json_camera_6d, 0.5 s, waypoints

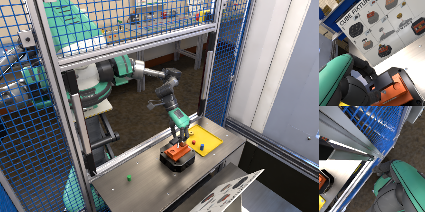R -353 -63 872, 75 32 58, -31 94 -13, 96, tips 15 -12 123, 21 106 124, 4 106 125, -13 107 122, -28 104 102. L 84 144 998, 0 84 55, -69 -39 61, 20, tips 15 -29 124, 24 -63 125, 7 -64 125, -10 -43 56, -22 -42 51. Base. Camera 821, 2 -83 -56
{"right": {"position": [-0.353, -0.063, 0.872], "rotation": [0.591, 0.084, -0.802, -0.305, 0.944, -0.126], "gripper": 0.096, "thumb": [0.015, -0.012, 0.123], "index": [0.021, 0.106, 0.124], "middle": [0.004, 0.106, 0.125], "ring": [-0.013, 0.107, 0.122], "little": [-0.028, 0.104, 0.102]}, "left": {"position": [0.084, 0.144, 0.998], "rotation": [-0.723, 0.377, -0.579, -0.691, -0.394, 0.606], "gripper": 0.020, "thumb": [0.015, -0.029, 0.124], "index": [0.024, -0.063, 0.125], "middle": [0.007, -0.064, 0.125], "ring": [-0.010, -0.043, 0.056], "little": [-0.022, -0.042, 0.051]}, "base": [0.000, 0.000, 0.000]}

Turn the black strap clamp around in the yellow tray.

{"right": {"position": [-0.353, -0.063, 0.872], "rotation": [0.591, 0.084, -0.802, -0.305, 0.944, -0.126], "gripper": 0.096, "thumb": [0.015, -0.012, 0.123], "index": [0.021, 0.106, 0.124], "middle": [0.004, 0.106, 0.125], "ring": [-0.013, 0.107, 0.122], "little": [-0.028, 0.104, 0.102]}, "left": {"position": [0.084, 0.146, 0.999], "rotation": [-0.722, 0.341, -0.602, -0.691, -0.391, 0.608], "gripper": 0.005, "thumb": [0.018, -0.056, 0.114], "index": [0.021, -0.049, 0.120], "middle": [0.006, -0.051, 0.119], "ring": [-0.011, -0.043, 0.056], "little": [-0.021, -0.041, 0.051]}, "base": [0.000, 0.000, 0.000]}
